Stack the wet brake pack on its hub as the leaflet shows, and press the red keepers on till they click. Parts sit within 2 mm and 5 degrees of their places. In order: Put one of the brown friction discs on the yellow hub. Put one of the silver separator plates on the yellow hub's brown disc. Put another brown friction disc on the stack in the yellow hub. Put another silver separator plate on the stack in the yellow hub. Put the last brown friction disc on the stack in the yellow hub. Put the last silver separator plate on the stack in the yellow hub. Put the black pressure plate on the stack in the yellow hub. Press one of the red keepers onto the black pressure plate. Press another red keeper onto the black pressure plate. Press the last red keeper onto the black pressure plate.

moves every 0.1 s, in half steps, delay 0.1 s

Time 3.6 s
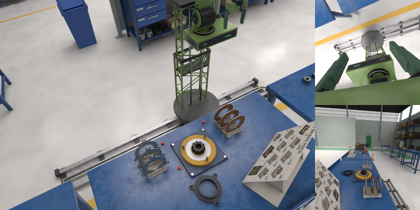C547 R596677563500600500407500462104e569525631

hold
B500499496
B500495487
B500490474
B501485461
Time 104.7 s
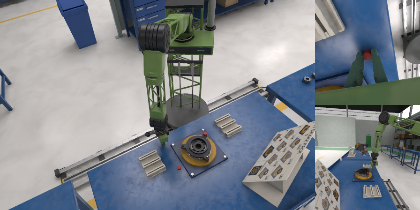C547 R478806443500600499463501593019e484630470

hold
hold
R502482498
R507460495
R520436490
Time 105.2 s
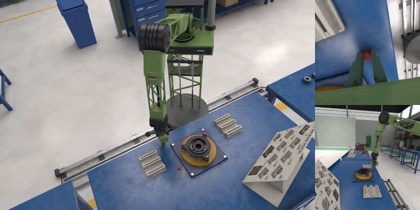C547 R478803443500600499463501593018e485626472

R534424482
R550420475
R561426469
R573438462
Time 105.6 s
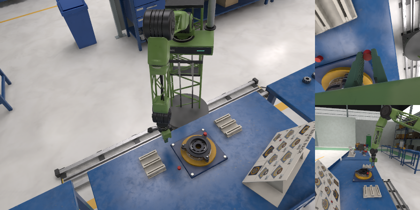C547 R486787439500600499463501593018e496613476

R580452459
R582474459
R577496460
R555516470
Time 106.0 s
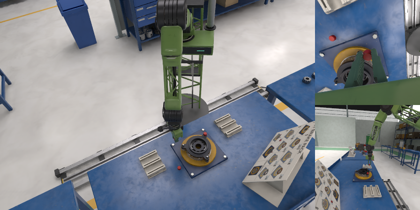C547 R503779430500600499463500593018e510610476

R531524486
R511516494
hold
R500502500
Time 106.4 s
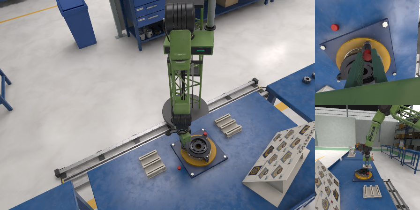C547 R509782427500600499463500593018e513613474

hold
hold
R500504500
R500510500
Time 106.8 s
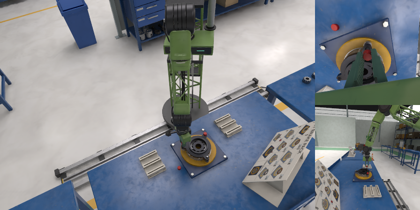C547 R509783427500600499463501593018e513614474

R500516500
R500516500
R500514500
R500516500
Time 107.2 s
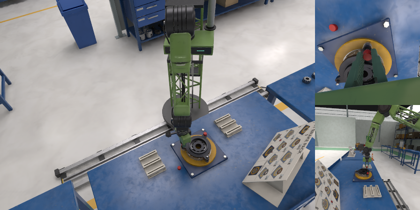C547 R509785427500600499463501593018e513616472

R500516500
R500512500
R500514500
R500516500
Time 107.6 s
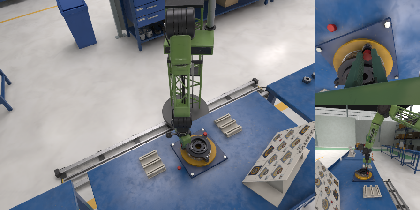C547 R509787427500600499463501593018e513617471

R500518500
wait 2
R500512500
R500506500
R500504500
R500500500
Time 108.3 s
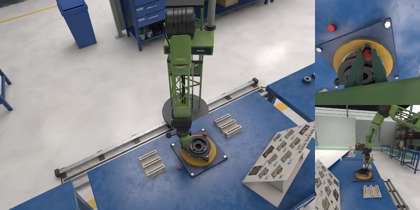C547 R509787427500600499463501593018e513617472

hold
R500498500500500500514
R500498500500500500511
hold
hold
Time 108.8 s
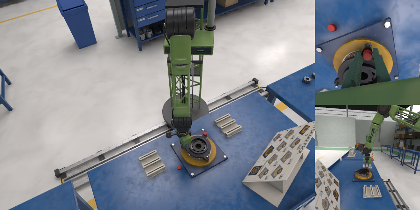C547 R509787427500600499463500593030e513617472

R500498500
R500488500
R500478500
R500474500
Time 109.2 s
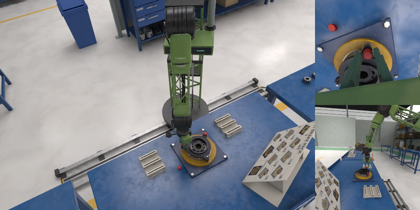C547 R509785427500600499463500593030e513615473

R500478500
R500486500
hold
hold
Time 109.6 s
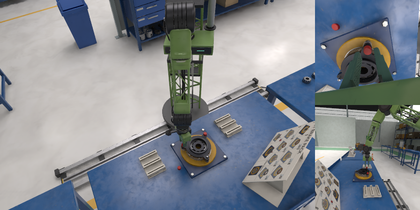C547 R509781427500600499463500593030e513612474

hold
R496486491500500500505
R493474476
R483484450
R476506424
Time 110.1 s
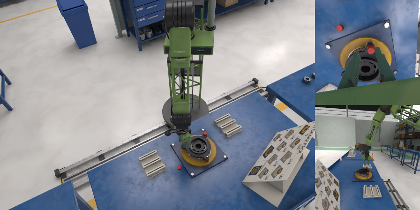C547 R508778422500600499463501593035e512612474

R474536415502500498500
R477554420
R481570433
R486574448
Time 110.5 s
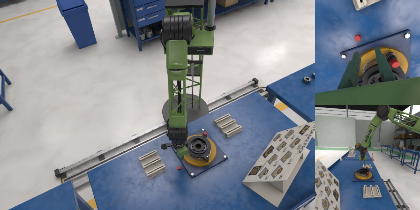C547 R503786407501600501463499593035e509623469

R490560467
R495542483
R497522493
hold
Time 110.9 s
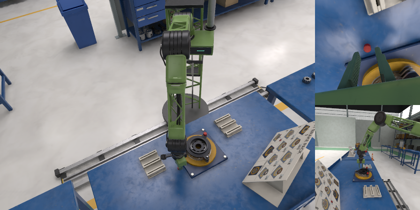C547 R501798400501600501463500593035e507637463

hold
hold
R500516500498500502500
R500530500
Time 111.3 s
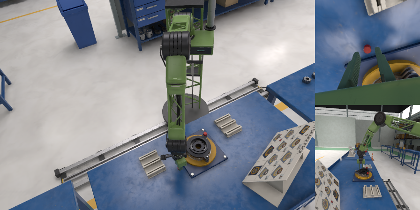C547 R501799400500600500463500593035e507639463

R502536500
R500532500
R500520500
hold
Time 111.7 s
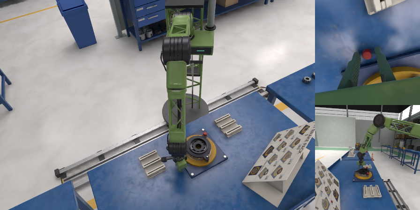C547 R501806400500600500463500593035e507644461

R500498500
R500498500500500500465
hold
R500500500
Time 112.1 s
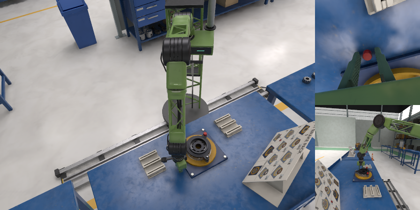C547 R501806400500600500463500593024e507644461

hold
hold
hold
hold
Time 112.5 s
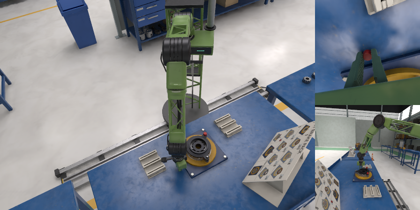C547 R501806400500600500463500593018e507644461

hold
R506480501
R516456503
R534428505
R549416508
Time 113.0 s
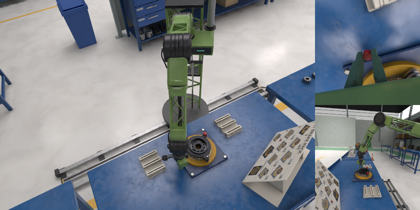C547 R504797401500600499463501593018e510636463

R566410509
R575416513
R589430514
R597450515
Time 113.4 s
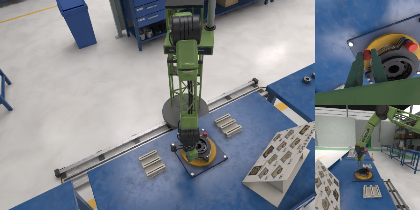C547 R520779403500600499463501593018e522621469

R601482514
R595512515
R567532511
R536534505
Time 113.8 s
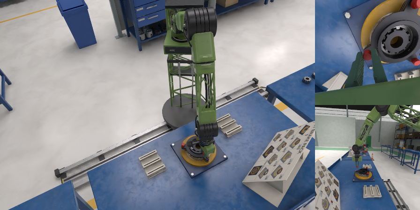C547 R539780406499600500463500593018e535620470

R512522500
hold
hold
hold
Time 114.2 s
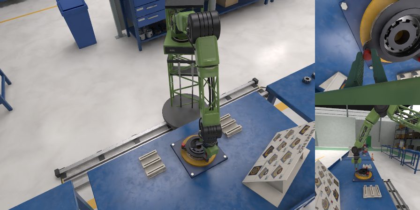C547 R541782406500600499463500593018e536622469

R500508500
R500514498
R500518498
R500518500
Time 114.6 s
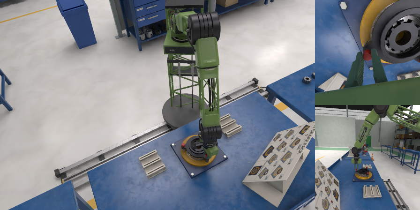C547 R541785406500600500463500593018e536624468

R500516500
R500516500
R500514500
R500516500
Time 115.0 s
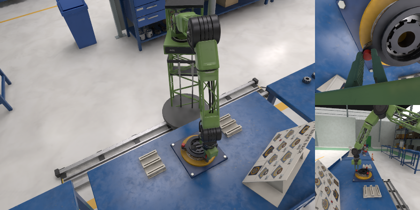C547 R541787406500600499463501593018e536626467

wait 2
R500510500
R500506500
R500502500
R500500500
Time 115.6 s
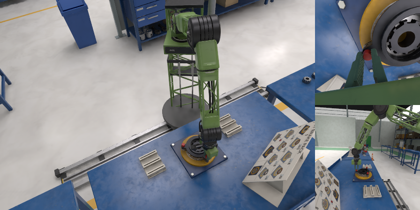C547 R541787406500600500463500593018e537626467

R500498500
R500498500500500500515
R500498500500500500511
hold
hold
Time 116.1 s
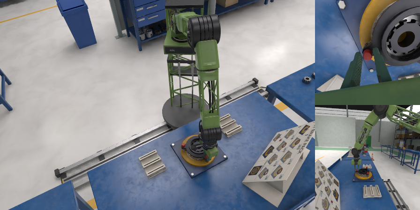C547 R541787406500600500463500593030e537626468

R500496500
R500482500
R500466500500500500540
R500444500500500500540
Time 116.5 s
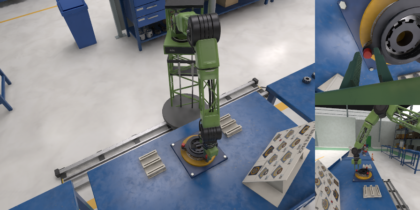C547 R541783406500600500463500593030e536623469

R500428500500500500540
R500420500500500500540
R500424500500500500540
R500440498500500500537
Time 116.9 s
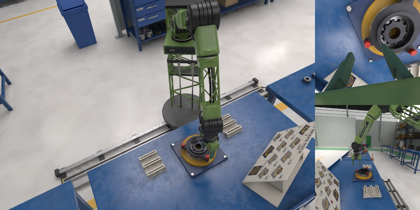C547 R541767406500600499463501593081e536611475

R500460500
R500480498
hold
hold
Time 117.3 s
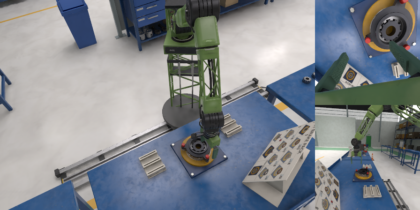C547 R541762406500600499463501593104e536607477

hold
hold
hold
hold
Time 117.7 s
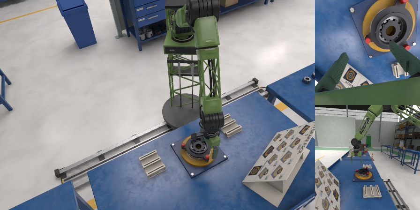C547 R541762406500600499463501593104e536607477

hold
hold
hold
hold
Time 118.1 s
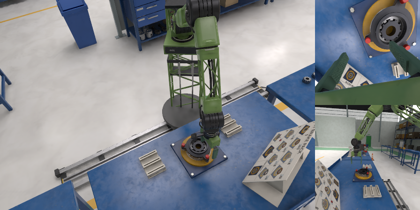C547 R541762406500600499463501593104e536607477

done
